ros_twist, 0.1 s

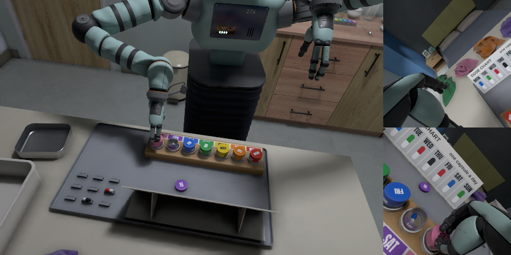R 436 -256 81, 0 1 -100, 99 -14 0, 13, tips 12 26 103, 17 49 104, 3 55 104. L 470 109 392, 0 0 -100, -100 0 0, 81, tips 13 10 103, 18 -89 104, 3 -90 105. Base. Camera 1042 -196 721, -71 5 -70, 0 100 7

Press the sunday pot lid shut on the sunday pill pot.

right_twist: {linear: {x: -0.002, y: 0.000, z: 0.007}, angular: {x: 0.00, y: 0.00, z: 0.00}}
right_gripper: {position: 0.000}
right_thumb: {thumb_x: 0.000, thumb_y: 0.000, thumb_z: 0.000}
right_index: {index_x: 0.000, index_y: 0.000, index_z: 0.000}
right_middle: {middle_x: 0.000, middle_y: 0.000, middle_z: 0.000}
left_twist: {linear: {x: -0.003, y: 0.001, z: 0.001}, angular: {x: 0.00, y: 0.00, z: 0.00}}
left_gripper: {position: 0.081}
left_thumb: {thumb_x: 0.000, thumb_y: 0.000, thumb_z: 0.000}
left_index: {index_x: 0.000, index_y: 0.000, index_z: 0.000}
left_middle: {middle_x: 0.000, middle_y: 0.000, middle_z: 0.000}
cmd_vel: {linear: {x: 0.000, y: 0.000}, angular: {z: 0.00}}
